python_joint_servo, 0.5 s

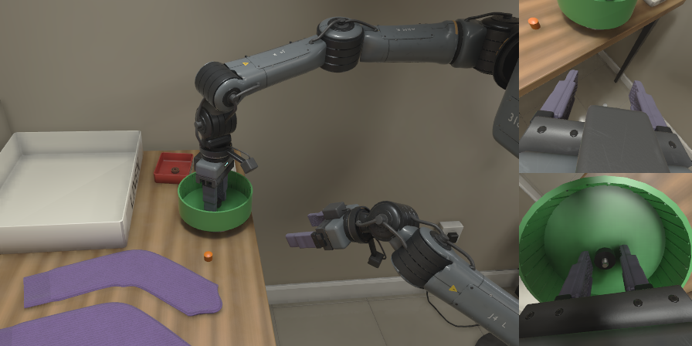R joints 88 17 -104 43 -78 9 149, 646 -231 44, 1 0 -100, 52 85 1, 40. L joints 13 12 -40 111 -30 -52 34, 471 -94 57, 55 -62 -57, -75 -67 0, 75. Torso joints 307. Base. Camera 716 547 649, -18 -81 -56, -98 18 5
right.servo_j([1.536, 0.290, -1.817, 0.753, -1.359, 0.159, 2.608])
right.gripper.move(0.040)
left.servo_j([0.234, 0.210, -0.703, 1.942, -0.522, -0.902, 0.595])
left.gripper.move(0.075)
torso.move(0.307)
base.move(0.000, 0.000, 0.000)

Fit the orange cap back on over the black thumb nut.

right.servo_j([1.729, 0.366, -1.974, 1.064, -1.247, 0.213, 2.416])
left.servo_j([0.234, 0.210, -0.701, 1.945, -0.526, -0.905, 0.598])
left.gripper.move(0.074)
torso.move(0.306)
